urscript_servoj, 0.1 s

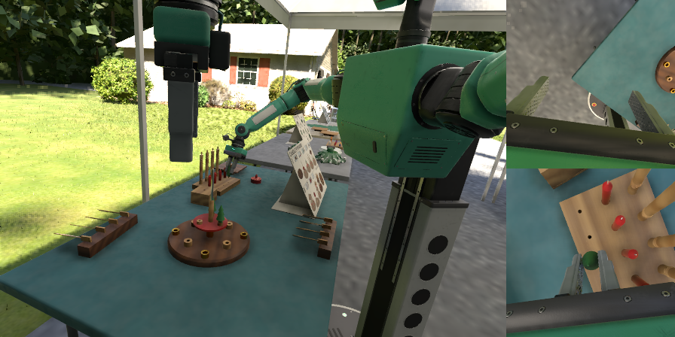R joints 78 89 -115 91 118 -38 -64, 450 -597 93, 29 30 -91, 71 -70 0, 21. L joints 113 58 -101 96 103 -97 38, 588 368 451, 0 0 -100, 0 -100 0, 110. Torso joints 700. Base. Camera 564 685 515, -17 -94 -30, -98 15 8
servoj([1.3644, 1.5585, -2.0128, 1.5868, 2.0532, -0.6580, -1.1155]) # right
rq_move(207) # right
servoj([1.9807, 1.0068, -1.7692, 1.6714, 1.8013, -1.6978, 0.6583]) # left
rq_move(0) # left
set_torso([0.700])
set_base([0.000, 0.000, 0.0000])

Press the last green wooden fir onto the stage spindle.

servoj([1.3733, 1.5309, -1.9709, 1.6554, 1.9952, -0.7408, -1.1728]) # right
rq_move(255) # right
servoj([1.9801, 1.0061, -1.7694, 1.6701, 1.8012, -1.6975, 0.6576]) # left
set_base([0.000, 0.000, -0.0002])
